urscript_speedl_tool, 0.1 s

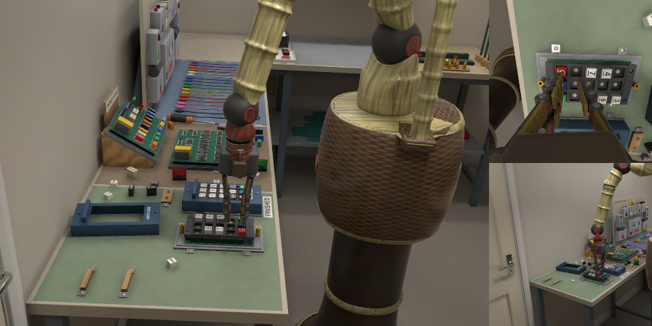R 13 714 1152, 0 100 0, -100 0 -7, 25. Base. Camera 797, 2 44 90, 100 -5 0

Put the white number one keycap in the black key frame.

speedl(in_tool([0.117, 0.232, 0.009, -0.02, -0.04, -0.75]), a=5)
rq_move(202)
set_base([0.000, 0.000, 0.00])
